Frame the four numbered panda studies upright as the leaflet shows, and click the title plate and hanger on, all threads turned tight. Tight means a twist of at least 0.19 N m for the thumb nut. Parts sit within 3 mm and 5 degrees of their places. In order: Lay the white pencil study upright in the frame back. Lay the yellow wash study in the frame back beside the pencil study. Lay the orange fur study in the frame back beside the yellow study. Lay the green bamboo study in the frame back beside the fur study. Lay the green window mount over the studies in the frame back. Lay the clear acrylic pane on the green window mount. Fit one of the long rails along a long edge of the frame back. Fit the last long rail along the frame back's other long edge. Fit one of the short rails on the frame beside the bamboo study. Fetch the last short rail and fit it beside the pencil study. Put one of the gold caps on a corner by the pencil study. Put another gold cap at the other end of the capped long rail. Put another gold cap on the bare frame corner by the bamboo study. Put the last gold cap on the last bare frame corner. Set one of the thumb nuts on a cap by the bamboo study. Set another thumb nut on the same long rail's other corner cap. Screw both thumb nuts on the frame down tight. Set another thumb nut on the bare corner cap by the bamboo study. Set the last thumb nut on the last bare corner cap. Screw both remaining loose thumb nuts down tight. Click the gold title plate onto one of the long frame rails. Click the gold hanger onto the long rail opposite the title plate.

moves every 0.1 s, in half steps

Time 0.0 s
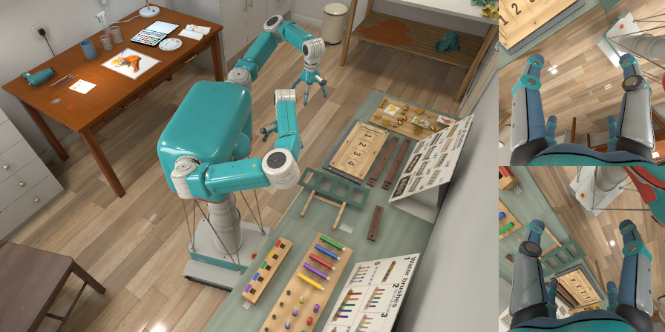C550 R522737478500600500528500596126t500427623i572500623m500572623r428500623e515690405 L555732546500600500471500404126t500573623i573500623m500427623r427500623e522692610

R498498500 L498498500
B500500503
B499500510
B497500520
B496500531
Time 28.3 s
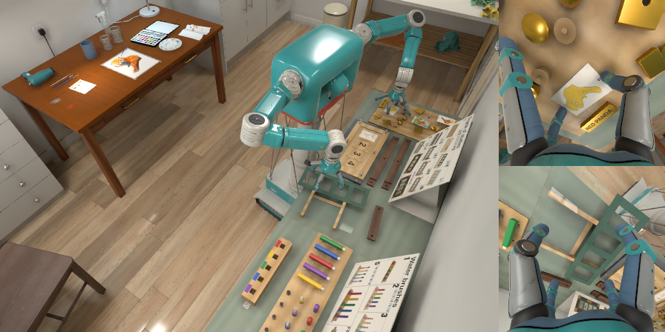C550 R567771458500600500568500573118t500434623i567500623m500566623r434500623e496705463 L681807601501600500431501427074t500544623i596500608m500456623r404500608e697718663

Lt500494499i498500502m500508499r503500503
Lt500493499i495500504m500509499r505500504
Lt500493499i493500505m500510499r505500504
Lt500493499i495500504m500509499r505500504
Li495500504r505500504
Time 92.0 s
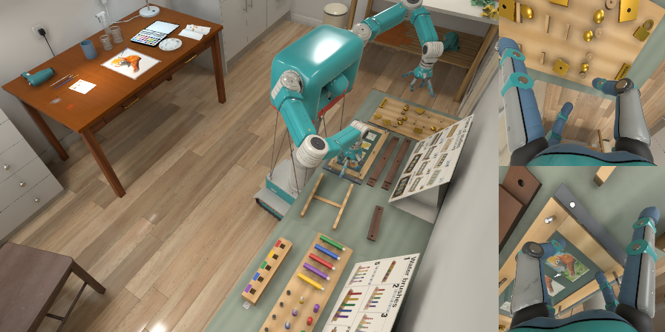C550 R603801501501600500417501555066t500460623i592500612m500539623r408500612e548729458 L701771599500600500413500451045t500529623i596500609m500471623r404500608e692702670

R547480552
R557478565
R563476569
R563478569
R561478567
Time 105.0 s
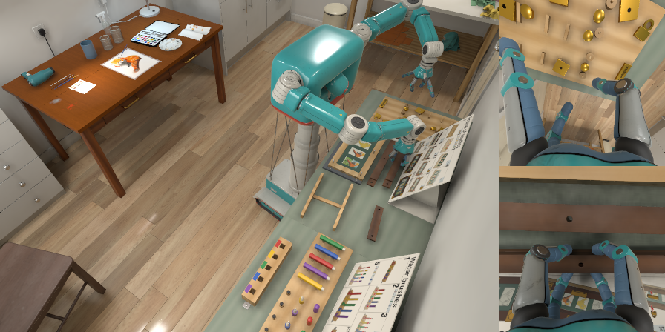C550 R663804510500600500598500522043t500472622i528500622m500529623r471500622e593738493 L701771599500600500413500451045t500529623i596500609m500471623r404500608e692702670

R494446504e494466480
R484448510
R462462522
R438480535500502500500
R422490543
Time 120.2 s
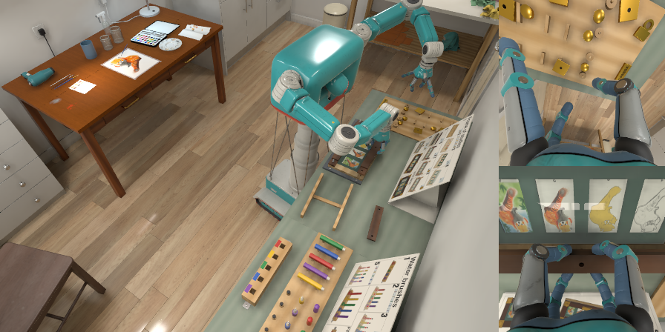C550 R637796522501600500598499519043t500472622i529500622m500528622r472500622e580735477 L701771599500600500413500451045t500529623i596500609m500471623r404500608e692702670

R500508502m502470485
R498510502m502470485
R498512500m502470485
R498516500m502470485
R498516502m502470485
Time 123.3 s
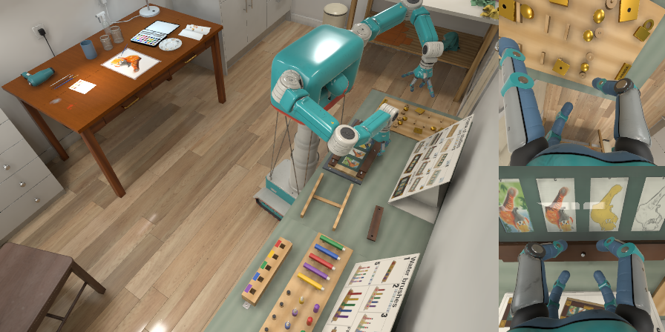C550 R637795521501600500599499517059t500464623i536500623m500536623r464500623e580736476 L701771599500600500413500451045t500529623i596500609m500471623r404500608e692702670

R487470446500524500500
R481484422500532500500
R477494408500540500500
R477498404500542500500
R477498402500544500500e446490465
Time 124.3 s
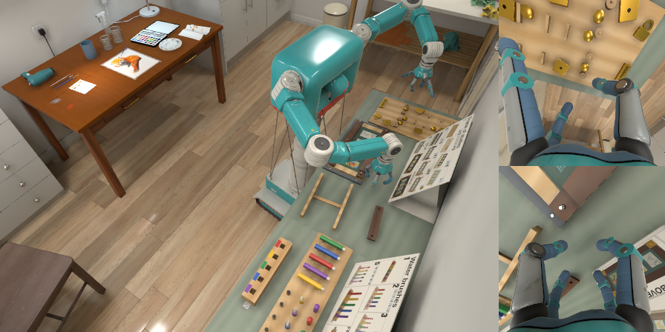C550 R625792470501600501583500444058t500464623i537500624m500536623r464500623e554731460 L701771599500600500413500451045t500529623i596500609m500471623r404500608e692702670

R477496402498542500500
R477498404498542500500
R477498404500542500500e484490494
R475496404500542500500
R477494404498542502500
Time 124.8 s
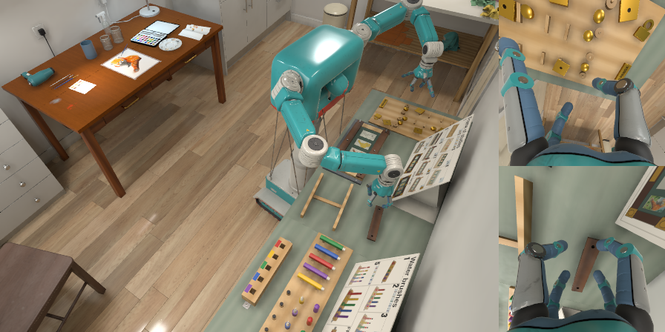C550 R619792443500600501554500416058t500464623i537500624m500536623r464500623e548730458 L701771599500600500413500451045t500529623i596500609m500471623r404500608e692702670

R477498408498540502500
R481498420498536500500
R487498448498524500500
R492498474500512500500
R496500490
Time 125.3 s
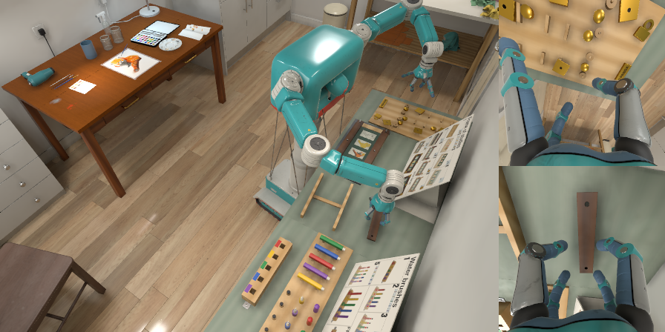C550 R616792427500600501533501405058t500464623i537500624m500536623r464500623e551730459 L701771599500600500413500451045t500529623i596500609m500471623r404500608e692702670

hold
R500500502
R500500502
hold
hold
hold
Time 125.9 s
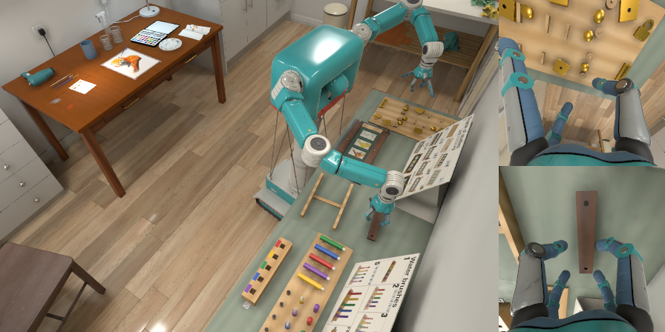C550 R616793427500600500533500406058t500464623i537500624m500536623r464500623e551730459 L701771599500600500413500451045t500529623i596500609m500471623r404500608e692702670

R502506502
R504518504498498500500
R508534504
R512544504500498498500
R510542504500498498500
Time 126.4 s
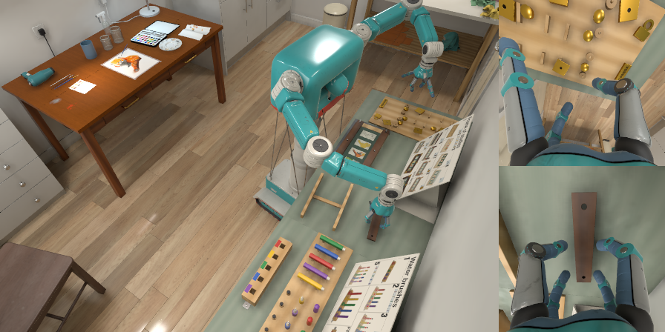C550 R618800428500600500534500406058t500464623i537500624m500536623r464500623e554734460 L701771599500600500413500451045t500529623i596500609m500471623r404500608e692702670

R506534504500498500500
R502524502
R498518500
R498512502
R498506502
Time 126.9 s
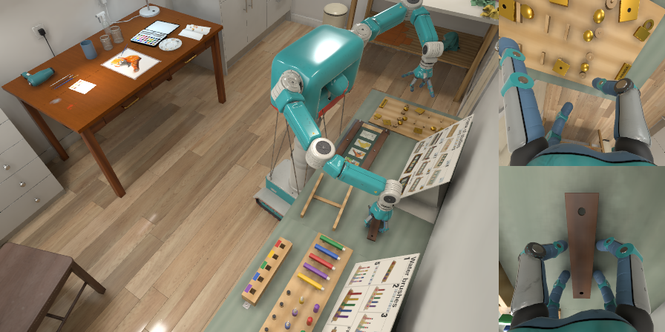C550 R619807428500600500535500406058t500464623i537500624m500536623r464500623e556738462 L701771599500600500413500451045t500529623i596500609m500471623r404500608e692702670

hold
hold
Rt500504500i495500499m500496500r504500500
Rt500505500i494500499m500495500r505500500
Rt500505500i494500500m500495500r505500500
Rt500505500i495500500m500495500r505500500
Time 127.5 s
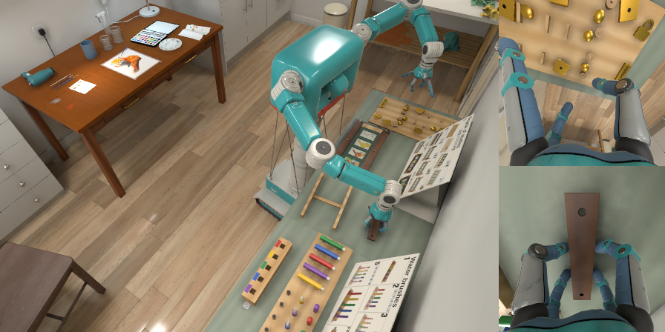C550 R619808428500600500535500406050t500469623i532500623m500532623r468500623e556738462 L701771599500600500413500451045t500529623i596500609m500471623r404500608e692702670

Rt500501500i500500501m500498500r505500500
Rt500505499i493500498m500493498r507500498
Rt500513495i480500492m500481493r519500493
Rt500521491i469500485m500470486r529500486
Rt500522490i469500484m500469484r531500484
Ri470500485m500470485r530500485
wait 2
R500496500
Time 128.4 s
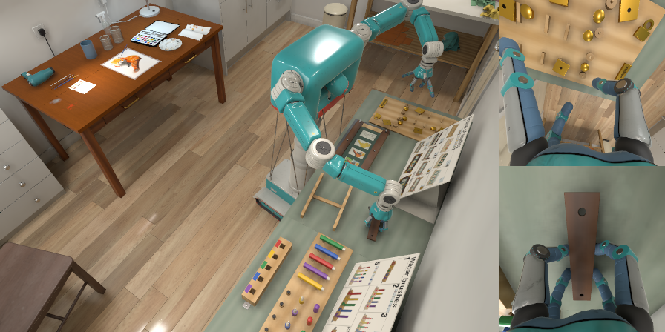C550 R618808428500600500535500406043t500472622i529500622m500529622r472500622e556738462 L701771599500600500413500451045t500529623i596500609m500471623r404500608e692702670

R500492500
R500486502
R498478502
R498464500
R498452502
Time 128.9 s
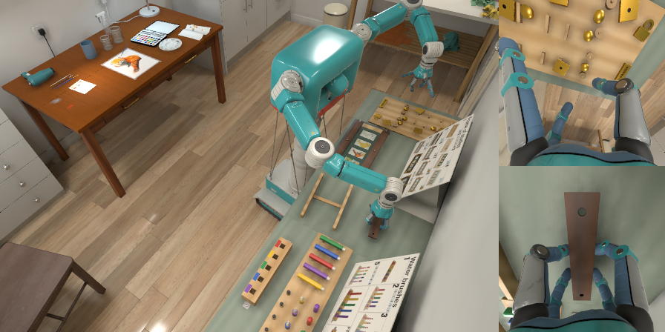C550 R619802428500600500535500406043t500472622i529500622m500529622r472500622e555736461 L701771599500600500413500451045t500529623i596500609m500471623r404500608e692702670

R496448508500496500500e484470488
R492450518500488500500e474470486
R484466544500472500500e458480484
R475480570500456500500
R467490588500446500500
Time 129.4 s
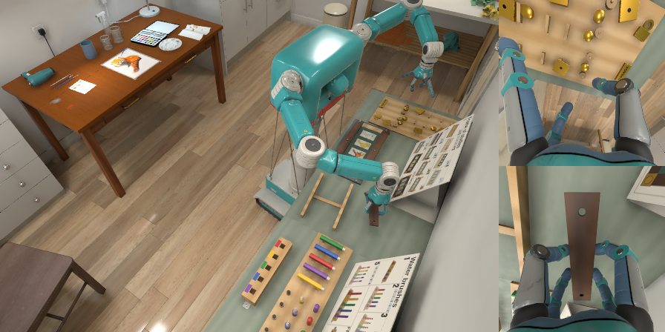C550 R614793440500600499558499418043t500472622i529500622m500529622r472500622e546730457 L701771599500600500413500451045t500529623i596500609m500471623r404500608e692702670

R465496594502444500500
R467496598502442500500
R465498598502440500500
R465498598502438500500
R465498598502440502500e484494498
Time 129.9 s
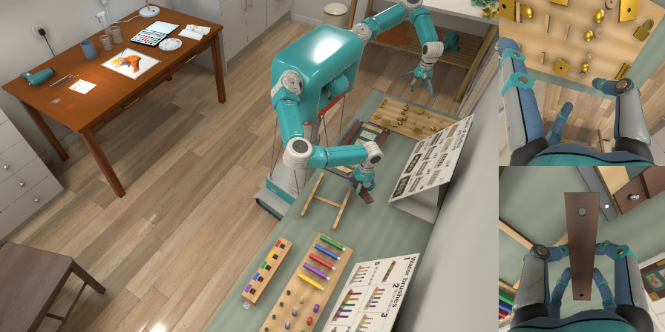C550 R605793466501600500593499462043t500472622i529500622m500529622r472500622e534730455 L701771599500600500413500451045t500529623i596500609m500471623r404500608e692702670

R465496598500440502500e490492498
R467496596500440500500
R467500592502444500500
R469502584502450500500
R477502560502464502500
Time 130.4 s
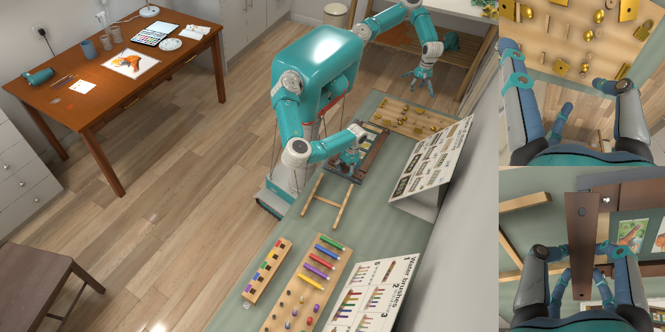C550 R596794490500600500599500513043t500472622i529500622m500529622r472500622e533730455 L701771599500600500413500451045t500529623i596500609m500471623r404500608e692702670

R490504534500480502500
R496502514500490500500
hold
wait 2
R500498502
hold
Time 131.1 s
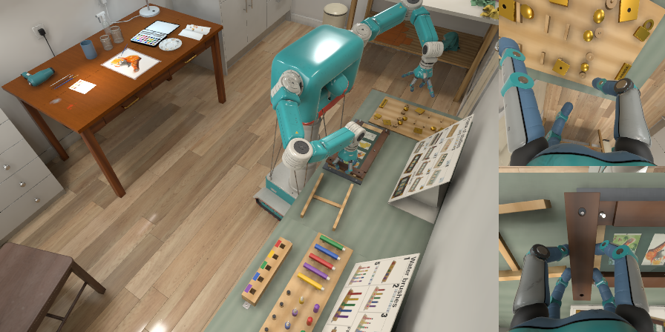C550 R595795493500600500598500520043t500472622i529500622m500529622r472500622e534731456 L701771599500600500413500451045t500529623i596500609m500471623r404500608e692702670

hold
hold
hold
R504498506
R510498512
R518500518498500498500
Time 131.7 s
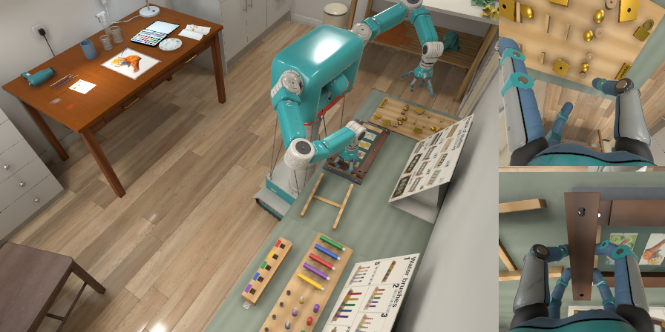C550 R597795495500600500598500520043t500472622i529500622m500529622r472500622e536731456 L701771599500600500413500451045t500529623i596500609m500471623r404500608e692702670

R522502522
R518506518
R510508510
R502510504
R498510502
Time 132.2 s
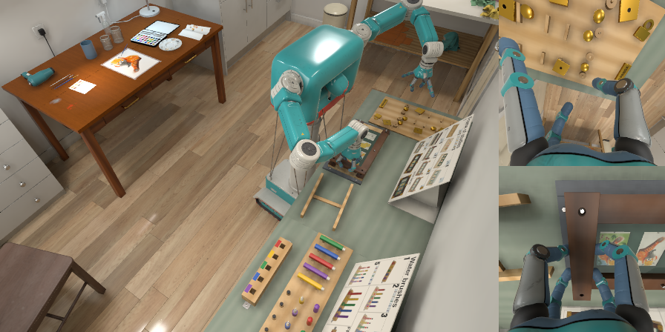C550 R600797498501600499598500520043t500472622i529500622m500529622r472500622e541734457 L701771599500600500413500451045t500529623i596500609m500471623r404500608e692702670

R498510502
R500510502
R500508500
R500506500
hold
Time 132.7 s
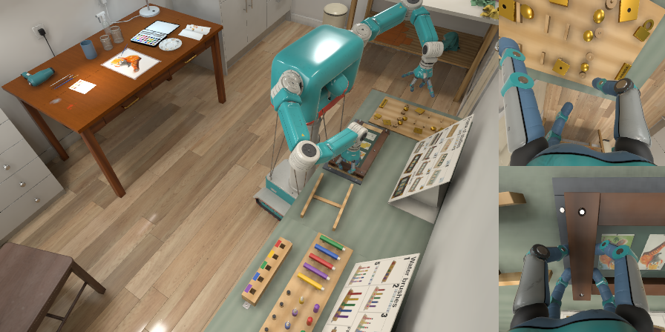C550 R600801498501600499598500520043t500472622i529500622m500529622r472500622e541736458 L701771599500600500413500451045t500529623i596500609m500471623r404500608e692702670

hold
Rm501470485
hold
Rm501470485
R498498502m501470485
Rm501470485
R498502502m501470485
R498506502m501470485
R498508500m501470485
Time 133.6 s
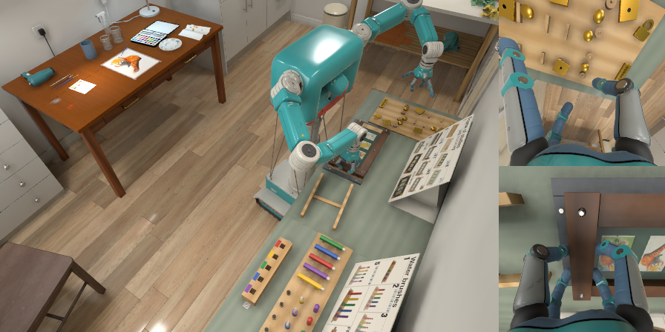C550 R600801498501600499598499520043t500472622i529500622m500528622r472500622e541737458 L701771599500600500413500451045t500529623i596500609m500471623r404500608e692702670

R498510500t500520491m501470485
R498512500m501470485
R498514500m501470485
Rm501470485r529501485
Rm501470485r529501485
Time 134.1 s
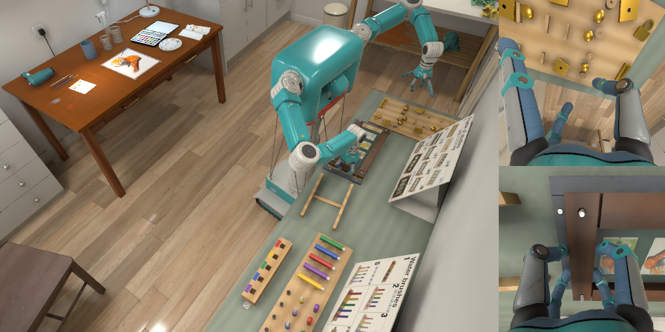C550 R600803498501600499598499520043t500472622i529500622m500528622r472500622e541738458 L701771599500600500413500451045t500529623i596500609m500471623r404500608e692702670

Rm502470485r529501485
Rm502470485r529501485
Rt500516494i477501490m501477490r523501490
Rt500505499i492500498m500492498r508500498
Rt500499500i501500500m500501500r499500500
Rt500498500i502500500m500502500r498500500
Rt500497500i503500500m500503500r498500500
Rt500497500i503500500m500503500r497500500
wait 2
Ri502500500
hold
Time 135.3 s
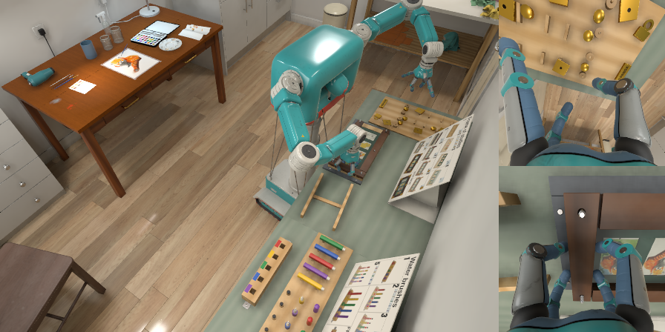C550 R600804498501600499598499520053t500467623i534500622m500533623r466500623e541738458 L701771599500600500413500451045t500529623i596500609m500471623r404500608e692702670

Ri502500500
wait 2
R500488502t500498500i503500501m500503500r497500500
R500476502t500497500i504500501
R498458500i502500500
R496448498500494500500t500504500i496500500m500496500r504500500
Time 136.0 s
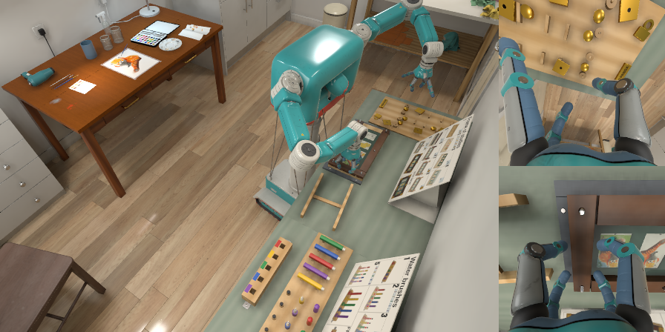C550 R600799498501600499598499520058t500464623i537500623m500536623r464500623e541735457 L701771599500600500413500451045t500529623i596500609m500471623r404500608e692702670

R488450486500476500500t500511500i488500500m500489500r511500500
R476456472500454500500
R466462460500434502500t500504499i492500498m500492498r508500498
R458468452500420502500t500502500i498500500m500499500r502500500
R456472450500416502500t500505499i492500498m500493498r507500498
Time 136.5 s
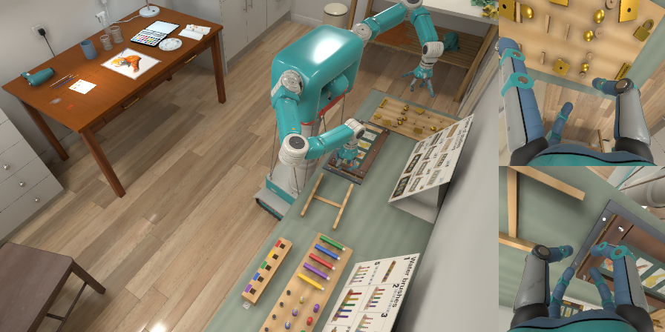C550 R592787488501600499572500569038t500474622i526500622m500525622r475500622e530724455 L701771599500600500413500451045t500529623i596500609m500471623r404500608e692702670

R456470450500414502500t500513495i481500493m500482493r518500493
R456470450500412502500t500501500i498500500m500499500r501500500e438454503
R457470448500412502500t500496502i506500503m500506503r494500503
R457470448500412502500i510500504
R457472448502412500500
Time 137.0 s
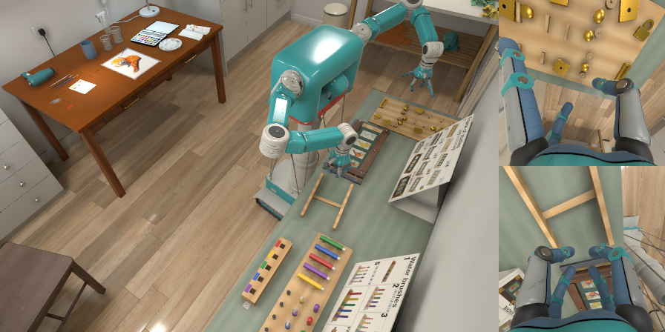C550 R581780475500600499507501600033t500477623i523500623m500523622r477500622e513713456 L701771599500600500413500451045t500529623i596500609m500471623r404500608e692702670

R456472450502412500500
R456470450500412502500
R458470450500414502500
R460472452500418502500
R468478464500436500500
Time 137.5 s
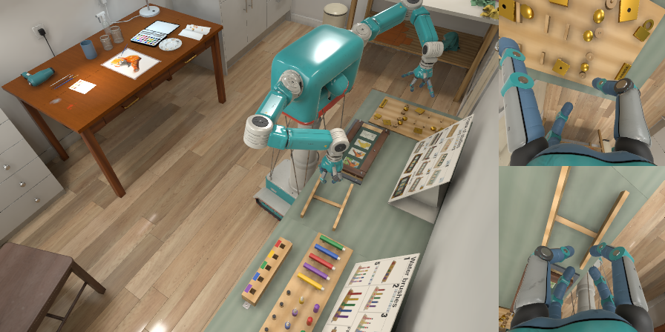C550 R569772460500600500429500570035t500476623i525500623m500525623r475500623e499706461 L701771599500600500413500451045t500529623i596500609m500471623r404500608e692702670

R478486476500458500500
R488492488500478500500
hold
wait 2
Lt500503501i499500500m500497501r501500501
Lt500512503i494500504m500488503r506500505
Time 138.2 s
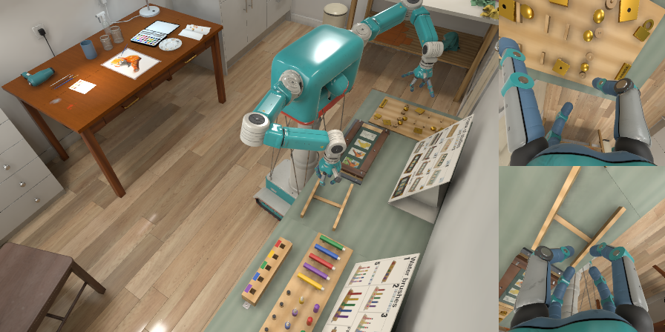C550 R567771458500600500419500559035t500476623i525500623m500525623r475500623e496705463 L701771599500600500413500451046t500530623i595500610m500470623r404500609e692702670

Lt500526504i490500508m500472504r515500511
Lt500534501i486500509m500467501r519500512
Lt500530497i484500508m500469497r518500510
hold
hold
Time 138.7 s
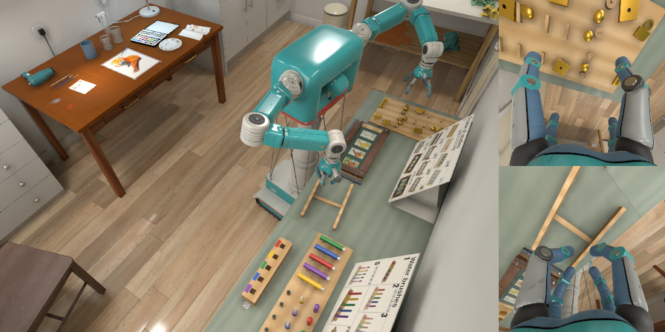C550 R567771458500600500419500559035t500476623i525500623m500525623r475500623e496705463 L701771599500600500413500451125t500570624i574500623m500431625r425500622e692702670

Lt500501500
Lt500501500
B500500498
B499500493
B497500485
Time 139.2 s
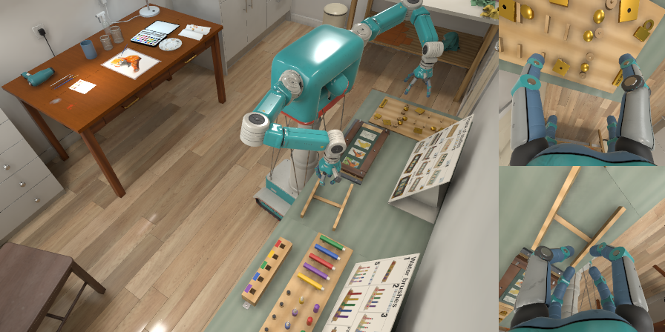C550 R567771458500600500420500560035t500476623i525500623m500525623r475500623e495705463 L701771599500600500413500451126t500572623i573500623m500428623r427500623e692702670

B496500477
L496496502 B495499469
R498498500 B493498461
L500498498 B492497454
R498498500 L500498498 B491497446
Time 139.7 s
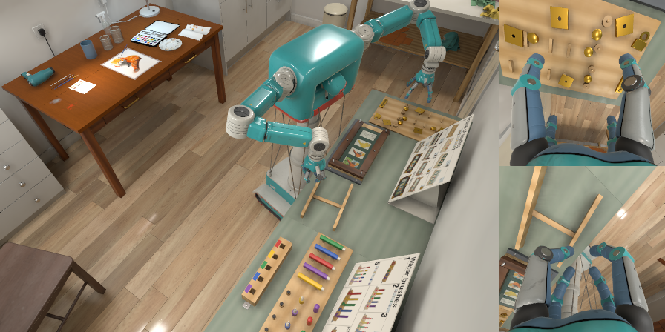C550 R553771461500600500425500567035t500476623i525500623m500525623r475500623e481705475 L700771589500600500409500459126t500572623i573500623m500428623r427500623e699702659

B490495438
R498496502 B489494431
L498498500500502500500 B488493424
R498498502 L498498500 B488492415
R498498502 B488490408
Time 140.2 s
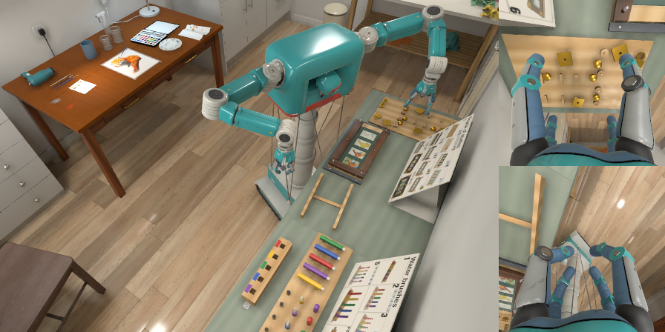C550 R522771475500600500442500582035t500476623i525500623m500525623r475500623e456704502 L694771567500600500402500481126t500572623i573500623m500428623r427500623e707702636

R498498500 L500498498 B488489403
L500498498 B488487397
B488486394
B488484393
B487483391
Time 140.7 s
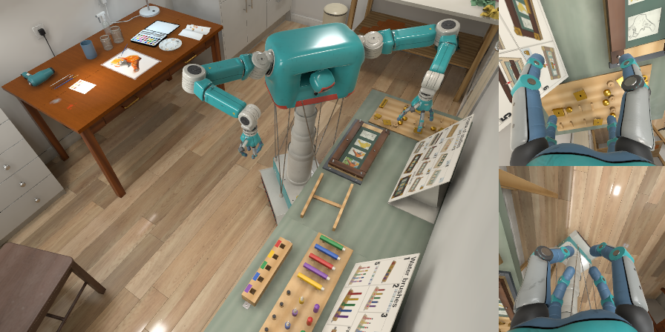C550 R488771499500600500467500595035t500476623i525500623m500525623r475500623e432704544 L679771539500600500400500510126t500572623i573500623m500428623r427500623e712702602

R498498500 B487481390
B487479390
L498498500 B487477392
B487475395
B487473397
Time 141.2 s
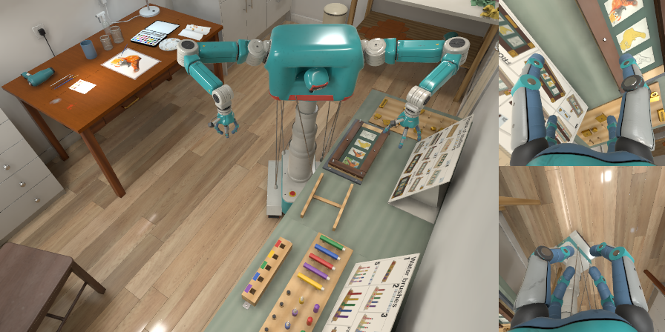C550 R464771529500600500494500600035t500476623i525500623m500525623r475500623e422704592 L658771516500600500407500536126t500572623i573500623m500428623r427500623e706702564

B487471402
B488469405
B488467409
L500498500 B489465421
R502498498 B489464428
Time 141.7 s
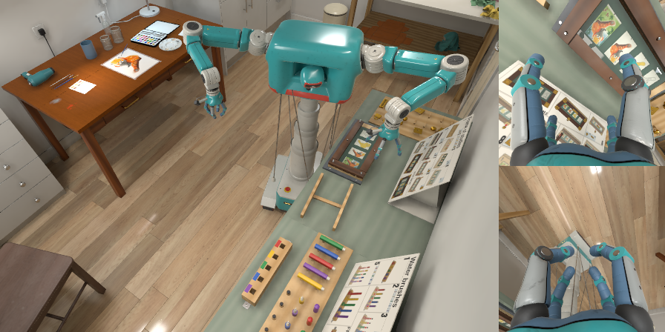C550 R449771562500600500520500598035t500476623i525500623m500525623r475500623e425704633 L633771499500600500419500559126t500572623i573500623m500428623r427500623e692702534

L502498502 B490462435
B491460444
B492459454
L502498500 B492458466
B493456477
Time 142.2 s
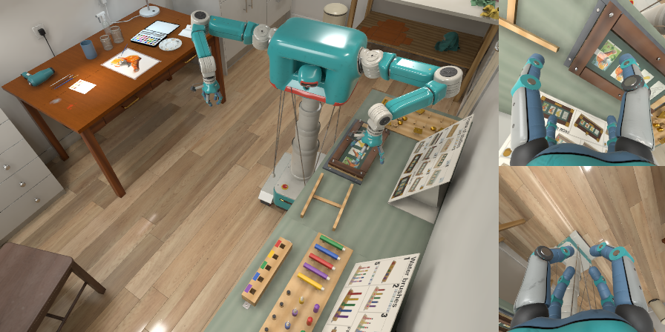C550 R443771585500600500537500593035t500476623i525500623m500525623r475500623e431704656 L614771491500600500431500572126t500572623i573500623m500428623r427500623e680702517

R502496500 B494456483
R500496500
L502498502500498500500
hold
R502498502
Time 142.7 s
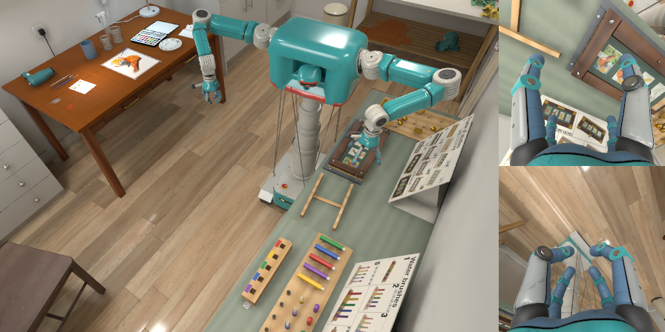C550 R443771588500600500540500592035t500476623i525500623m500525623r475500623e432705660 L611771490500600500433500574126t500572623i573500623m500428623r427500623e678702515

hold
hold
hold
B500500500
B503500500
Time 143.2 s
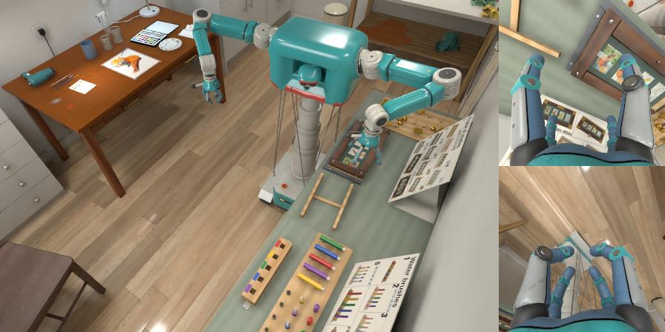C550 R443771589500600500540500592035t500476623i525500623m500525623r475500623e432705659 L611771490500600500433500574126t500572623i573500623m500428623r427500623e678702515

B506500496
B511500497
B517499503
B522499504
B528499506
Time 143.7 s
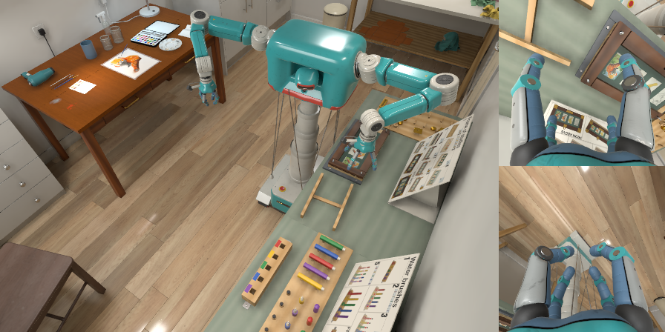C550 R438771584500600500542500591035t500476623i525500623m500525623r475500623e429705655 L604771482500600500434500575126t500572623i573500623m500428623r427500623e672702505

B534499506
B539500505
B543500505
B547500503
B552500502
